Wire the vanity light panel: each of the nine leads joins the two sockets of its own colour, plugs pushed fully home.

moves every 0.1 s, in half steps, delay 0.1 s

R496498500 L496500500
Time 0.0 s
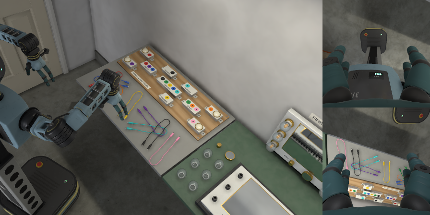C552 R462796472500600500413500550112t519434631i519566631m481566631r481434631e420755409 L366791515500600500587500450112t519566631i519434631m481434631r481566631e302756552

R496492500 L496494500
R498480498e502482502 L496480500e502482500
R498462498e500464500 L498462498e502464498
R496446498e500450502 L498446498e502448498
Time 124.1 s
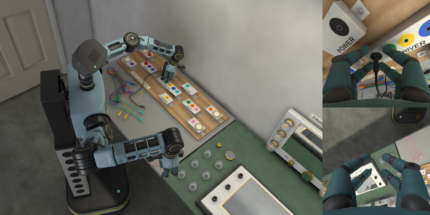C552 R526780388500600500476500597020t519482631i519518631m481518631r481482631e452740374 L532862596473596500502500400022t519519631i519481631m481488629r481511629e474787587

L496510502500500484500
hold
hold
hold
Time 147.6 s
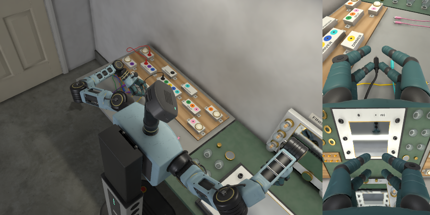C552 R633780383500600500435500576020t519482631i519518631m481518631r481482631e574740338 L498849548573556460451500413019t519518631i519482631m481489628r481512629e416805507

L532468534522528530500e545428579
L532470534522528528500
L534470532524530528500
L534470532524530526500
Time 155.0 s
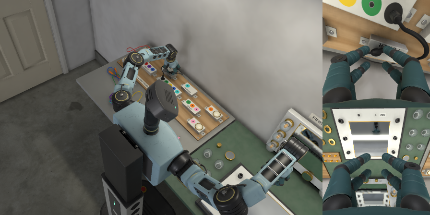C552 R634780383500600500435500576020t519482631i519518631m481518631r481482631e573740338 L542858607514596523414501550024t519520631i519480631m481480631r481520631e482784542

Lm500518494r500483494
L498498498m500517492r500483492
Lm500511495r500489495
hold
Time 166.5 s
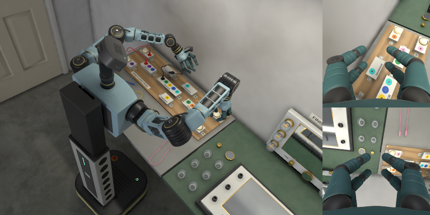C552 R581780466500600500426500567020t519482631i519518631m481518631r481482631e525740416 L564820583570567474465500406037t519527631i519473631m481473631r481527631e447775592

L498498498 B502555513
B502548511
B502541509
B501534507
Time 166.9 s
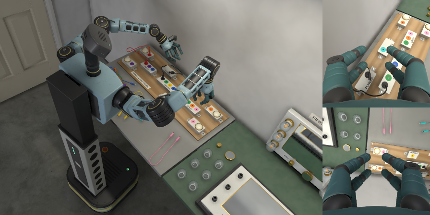C552 R566780485500600500423500564020t519482631i519518631m481518631r481482631e515740430 L546820602571567476468500405037t519527631i519473631m481473631r481527631e432775604

B501525505
B501516504
hold
hold
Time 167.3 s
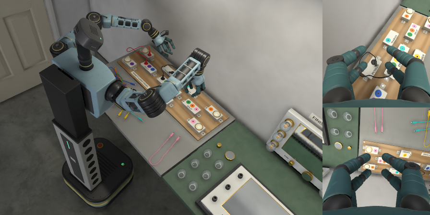C552 R558780495500600500422500563020t519482631i519518631m481518631r481482631e507740439 L535820612571567477470500405037t519527631i519473631m481473631r481527631e421775612

hold
hold
hold
hold
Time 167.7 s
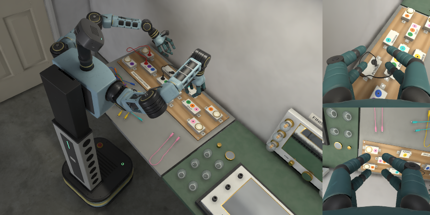C552 R559780494500600500422500563020t519482631i519518631m481518631r481482631e507740439 L536820611571567478470500405037t519527631i519473631m481473631r481527631e421775612

hold
hold
hold
L498510498498500496500t500495500i500505500m500505500r500495500
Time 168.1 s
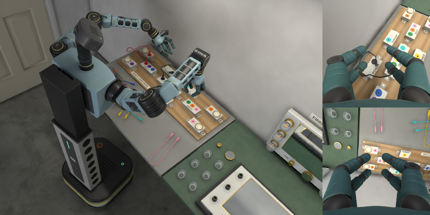C552 R558780495500600500422500563020t519482631i519518631m481518631r481482631e507740439 L536820611571567478470500405037t519527631i519473631m481473631r481527631e421775612

L496524500498498490500
L494546500496496484500t500494500i500505500
L496560498494494478500t500494500i500505500m500505500r500495500
L496574496492494474500i500505500m500504500r500495500
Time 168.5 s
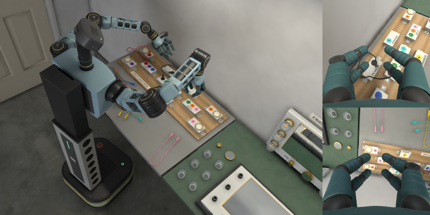C552 R558780495500600500422500563020t519482631i519518631m481518631r481482631e507740439 L536825611575562477471500404027t519521631i519478631m481478631r481522631e419781614

L496578496492494472500t500496499i500506499m500506499r500494499
L496578498494494472500t500489496i500516494m500516495r500484495
L496578496494494472500t500501500i500501500m500501500r500499500
L496574496494494474500t500502501i500497501
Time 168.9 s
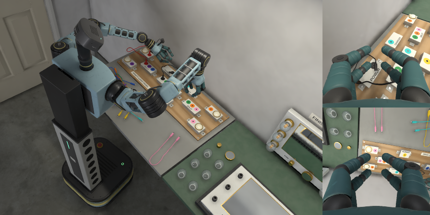C552 R558780495500600500422500563020t519482631i519518631m481518631r481482631e507740439 L536837611584550477474500403014t519515630i519485630m481484630r481515630e415792616

L496566498494494476500
L496550498496496482500
L496534498498498488500t500501500
L498518498498498492500
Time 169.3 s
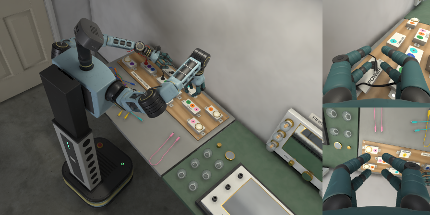C552 R558780495500600500422500563020t519482631i519518631m481518631r481482631e507740439 L536848610590537479477500403018t519517631i519483631m481483631r481517631e412809612

hold
L498502500r500502501
hold
hold
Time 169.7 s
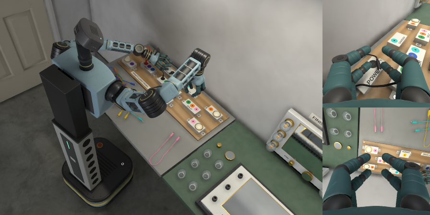C552 R558780494500600500422500563020t519482631i519518631m481518631r481482631e507740439 L536851610592534479478500403019t519518631i519482631m481482631r481517631e412814611

L504504496t500502500i500498500m500497500r500503500
L510510492500502500500r500503500
L516518488r500503500
L520522486
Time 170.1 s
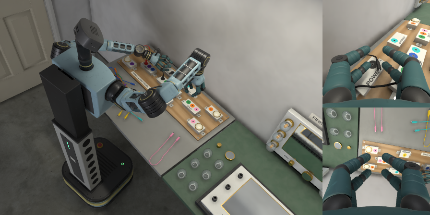C552 R558780495500600500422500563020t519482631i519518631m481518631r481482631e507740439 L538852610591534478477500403022t519519631i519481631m481480631r481520631e413814610

L522526486
L520528486502500500500
L516530488
L512530490
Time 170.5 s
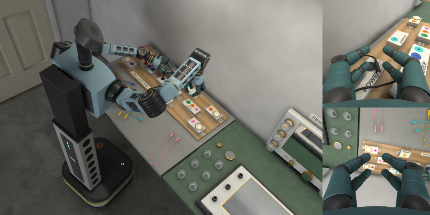C552 R558780495500600500422500563020t519482631i519518631m481518631r481482631e507740439 L541856608591534477476500403023t519520631i519480631m481480631r481521631e418818605

L506526492500500500500
L502518496r500500499
L498512496
hold
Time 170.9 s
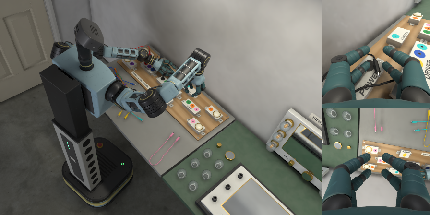C552 R559780495500600500422500563020t519482631i519518631m481518631r481482631e507740439 L543861607591535477476499403023t519520631i519480631m481480631r481520631e421820601

Lr500501500
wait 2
Lm500512499r500501501
Lm500517495r500490500
Lm500518493r500486496
